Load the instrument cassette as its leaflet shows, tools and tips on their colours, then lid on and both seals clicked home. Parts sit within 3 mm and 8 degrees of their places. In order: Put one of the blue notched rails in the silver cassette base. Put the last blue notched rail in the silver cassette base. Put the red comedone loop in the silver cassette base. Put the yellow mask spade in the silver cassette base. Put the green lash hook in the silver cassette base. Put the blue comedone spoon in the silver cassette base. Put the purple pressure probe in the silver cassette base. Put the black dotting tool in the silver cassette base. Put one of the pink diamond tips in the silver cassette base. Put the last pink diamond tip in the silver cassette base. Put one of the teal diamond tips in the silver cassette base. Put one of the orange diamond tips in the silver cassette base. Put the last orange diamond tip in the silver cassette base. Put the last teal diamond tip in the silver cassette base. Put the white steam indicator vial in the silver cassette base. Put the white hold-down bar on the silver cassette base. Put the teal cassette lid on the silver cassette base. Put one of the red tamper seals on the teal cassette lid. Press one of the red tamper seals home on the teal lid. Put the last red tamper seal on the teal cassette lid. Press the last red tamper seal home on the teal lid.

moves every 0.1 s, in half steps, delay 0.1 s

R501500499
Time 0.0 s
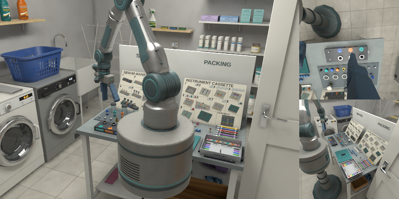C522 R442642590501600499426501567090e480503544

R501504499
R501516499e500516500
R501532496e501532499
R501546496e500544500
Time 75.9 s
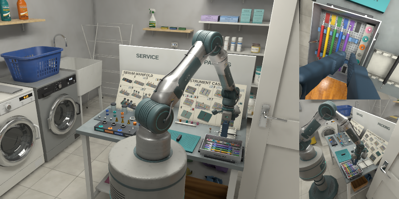C522 R612685564494599485536516592010e567549535

R538510616524500492500
R535520613524500492500
R529530591518500492500
R518536557513500495500
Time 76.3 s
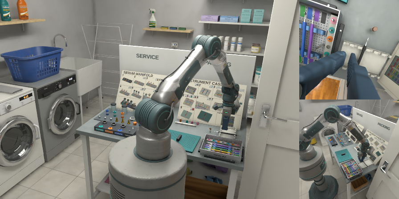C522 R620686588499600499536501593010e568556543

R508530526508500497500
hold
R500504500
hold
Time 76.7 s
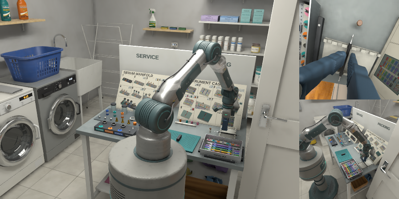C522 R622692596502600505536495593010e570562546

hold
hold
R497514497
R494528497500498500500
R496534499
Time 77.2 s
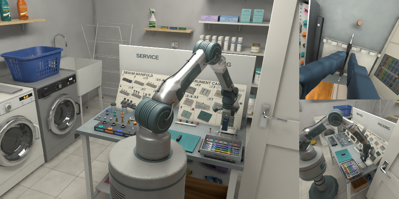C522 R622693596502600505536495593010e571562547

R497528500
R499522499
R499514499
R499510499
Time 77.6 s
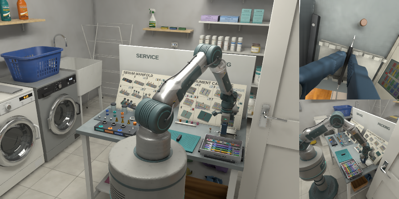C522 R622699596502600505535495594010e572566548

R499508499
hold
hold
hold
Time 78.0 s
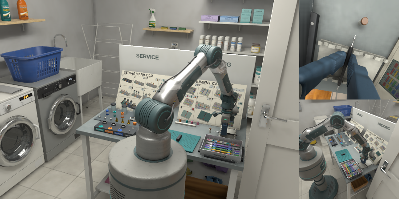C522 R622700596502600505535495594010e572566548

R497502500500500500497
hold
hold
hold
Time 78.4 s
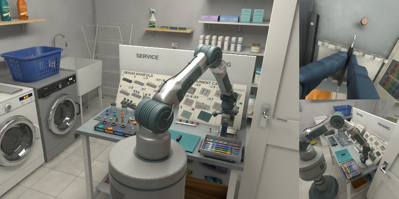C522 R622700596502600505535495594007e572566548

hold
R497496497
R497486497
R499474499
R497464494
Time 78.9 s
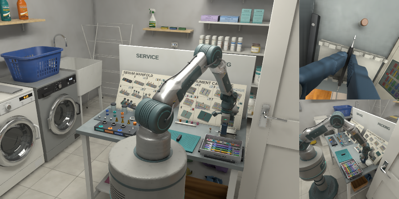C522 R622699596502600505535495594007e572565548

R489452476504500501500
R476444454509502505500
R464452424516502509500
R451472402522502512500
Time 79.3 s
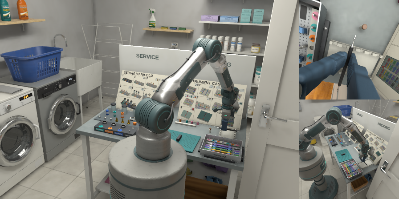C522 R619689592500600508535492593007e569556542

R448488391523504513500
R450496398520502513500
R462508423516502509500
R476514452509502505500
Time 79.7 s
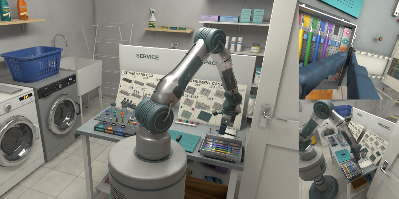C522 R609685571493597525538480590007e568544526

R488512478503500503500
hold
R496502499
R497502500499500501500
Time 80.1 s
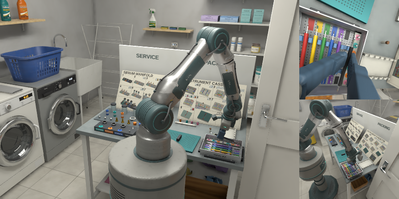C522 R606687565491595529539476589007e569543522

hold
R499500499
R499502499
R496516499
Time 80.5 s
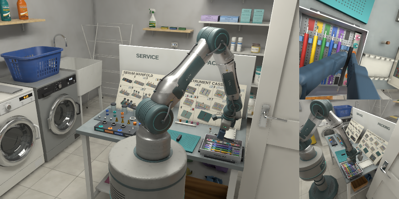C522 R606687565490595529539477589007e570543523

R493530502
R496534502501500499500
R499530501
R497522497
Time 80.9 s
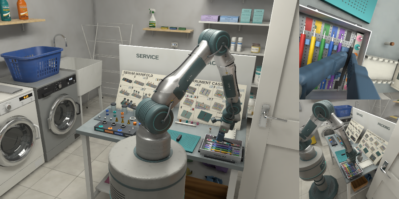C522 R605692565490595529539477589007e572546524

R499514499
R499508499
hold
hold
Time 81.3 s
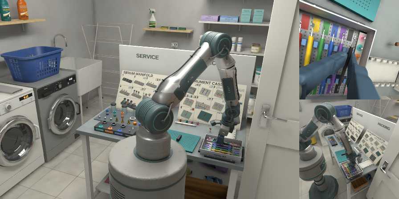C522 R605695565491595529539476589007e574549525

hold
R497500500501500501505
hold
R499492499500500500500
R500478500
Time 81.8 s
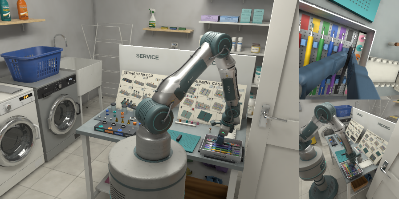C522 R605695565490595530539476589008e574549525

R499470501
R497472500
R499482499
R499492499
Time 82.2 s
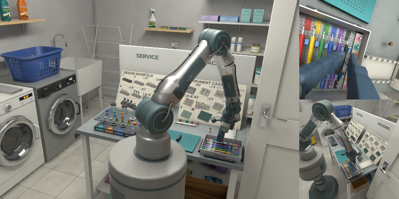C522 R605690565490595530539476589012e571545524

R499498499500500500503
hold
R499500499500500500496
hold
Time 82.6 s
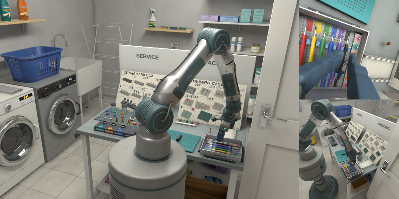C522 R605689565490595530539476589015e570545523

hold
hold
R490486526497478497509
R480472555493456496500
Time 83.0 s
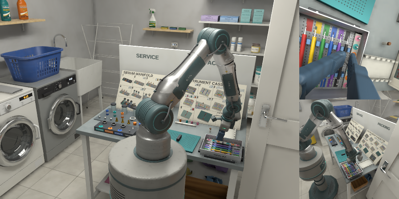C522 R605689565490595530539476589010e570545523

R470480581490434493500
R465498592490422493500
R464508602490416491500
R464510602492416488500
